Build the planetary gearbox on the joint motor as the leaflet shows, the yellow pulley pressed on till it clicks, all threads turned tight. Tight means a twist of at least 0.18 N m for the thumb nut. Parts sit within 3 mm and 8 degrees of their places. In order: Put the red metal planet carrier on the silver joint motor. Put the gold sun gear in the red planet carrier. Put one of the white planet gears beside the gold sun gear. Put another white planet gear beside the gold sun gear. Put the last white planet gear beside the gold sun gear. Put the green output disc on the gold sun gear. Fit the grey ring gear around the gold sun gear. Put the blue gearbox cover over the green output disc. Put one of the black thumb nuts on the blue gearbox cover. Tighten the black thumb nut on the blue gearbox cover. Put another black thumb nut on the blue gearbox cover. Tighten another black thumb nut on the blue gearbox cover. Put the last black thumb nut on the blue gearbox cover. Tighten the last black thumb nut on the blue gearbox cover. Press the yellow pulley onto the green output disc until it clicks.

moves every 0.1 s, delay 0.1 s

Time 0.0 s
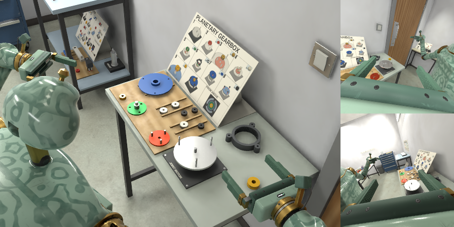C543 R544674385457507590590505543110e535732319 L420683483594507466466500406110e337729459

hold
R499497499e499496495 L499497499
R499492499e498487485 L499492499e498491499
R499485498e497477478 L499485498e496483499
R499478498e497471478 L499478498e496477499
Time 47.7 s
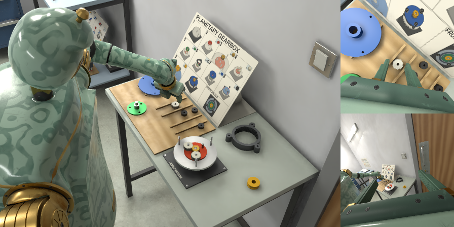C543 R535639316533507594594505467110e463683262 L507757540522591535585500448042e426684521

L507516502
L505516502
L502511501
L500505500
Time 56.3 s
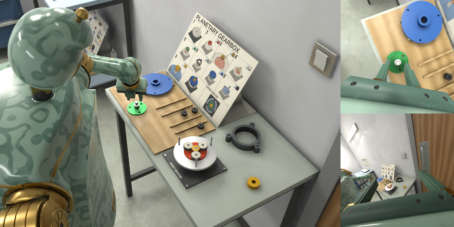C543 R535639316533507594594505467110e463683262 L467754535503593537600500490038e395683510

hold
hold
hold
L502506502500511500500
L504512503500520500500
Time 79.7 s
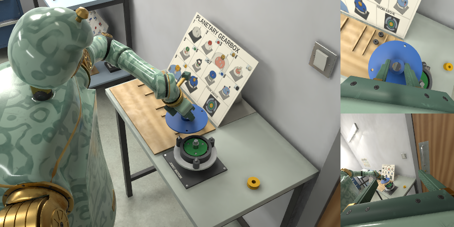C543 R535639316533507594594505467110e463683263 L519733487537587533566501425039e446685519

L516494454501500499500
L512501468
L506508483
L501508493
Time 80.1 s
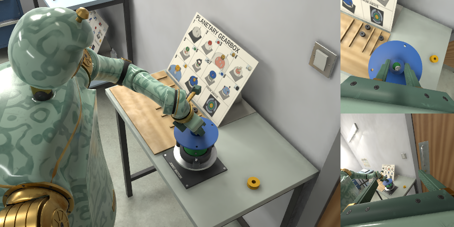C543 R536639316533507594594505467110e463683263 L525731469537586534566502425039e461699505

L499504498
hold
hold
hold
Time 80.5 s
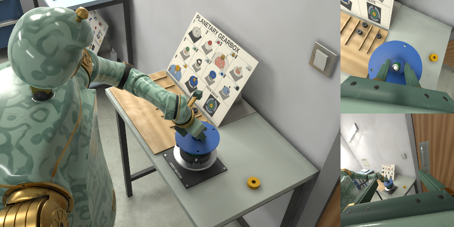C543 R535639316533507594594505467110e463683263 L526733467537586534566501425039e461700504

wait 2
L499501500
L498503499
L498503499
L498503499
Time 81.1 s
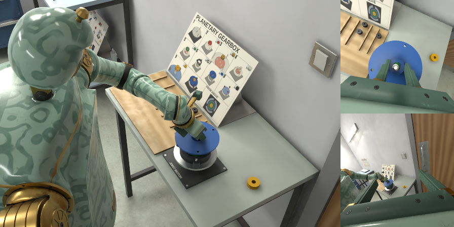C543 R535639316533507594594505467110e463683263 L526734467537586534566501425039e461700504

L499503499
L499504499
L499504499
L499505500
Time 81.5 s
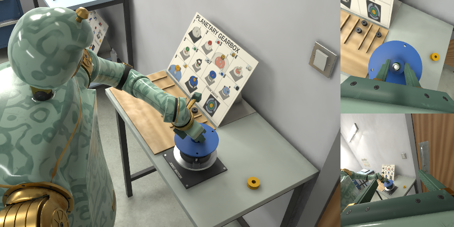C543 R535639316533507594594505467110e463683263 L525735466537586534566501425039e460701504

L499505500
L499505500
L500505500
L500505500
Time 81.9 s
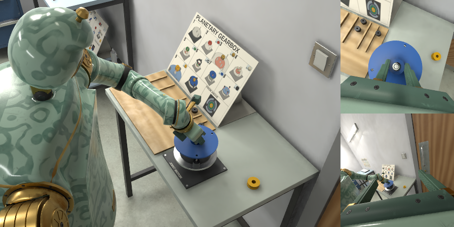C543 R535639316533507594594505467110e463683263 L525738466537586534566502425039e459701503

L499505500
L499505500
L499505500
L500504500
